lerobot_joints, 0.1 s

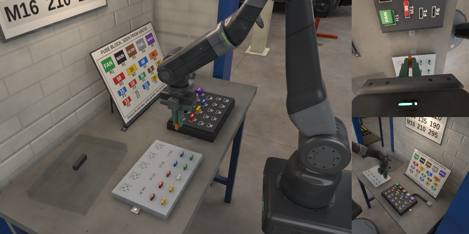R joints 5 31 97 0 52 -85, 483 -105 92, 0 0 -100, -98 18 0, 8. Torso joints 500. Base. Camera 279 631 653, 23 -79 -58, -96 -27 -1
{"j1.pos": 5.5, "j2.pos": 30.6, "j3.pos": 97.2, "j4.pos": 0.4, "j5.pos": 52.0, "j6.pos": -85.3, "grip.pos": 7, "t1.pos": 500.2, "forward.pos": 0.0, "left.pos": 0.0, "turn_left.pos": 0.0}

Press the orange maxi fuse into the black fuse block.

{"j1.pos": 12.3, "j2.pos": 31.2, "j3.pos": 96.3, "j4.pos": -0.1, "j5.pos": 52.2, "j6.pos": -91.9, "grip.pos": 0, "t1.pos": 500.2, "forward.pos": 0.0, "left.pos": 0.0, "turn_left.pos": 0.0}
